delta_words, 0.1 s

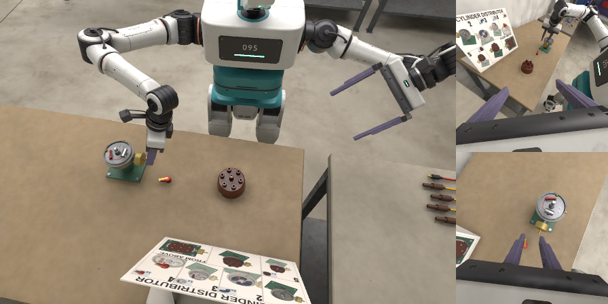R -253 752 426, -35 93 -8, -12 4 99, 38. L 327 594 467, -76 65 -10, -40 -34 85, 128. Camera 903, 0 86 50, 100 0 0

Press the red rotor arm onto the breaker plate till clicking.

R right 32 down 38 near 16 tipnear 1 ccw 10 tipleft 5 L right 0 tipaway 0
